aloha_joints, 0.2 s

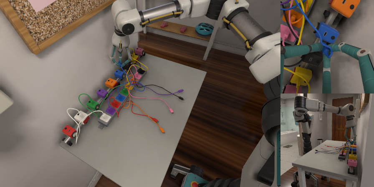R joints 113 49 -110 95 92 -74 45, 706 -309 120, 21 0 -98, 98 -1 21, 1, tips 0 -15 198, 4 0 200, -3 0 200. Torso joints 276. Base. Camera 277 201 681, 32 -53 -79, -88 -47 -4
[1.974, 0.862, -1.913, 1.655, 1.601, -1.293, 0.790, 0.01, 0.000, -0.015, 0.198, 0.004, 0.000, 0.200, -0.003, 0.000, 0.200, 0.276, 0.000, 0.000, 0.000]

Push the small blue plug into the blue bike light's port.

[1.975, 0.863, -1.916, 1.666, 1.589, -1.290, 0.802, 0.31, 0.000, 0.014, 0.186, -0.037, -0.021, 0.174, 0.038, -0.022, 0.173, 0.276, 0.000, 0.000, 0.000]
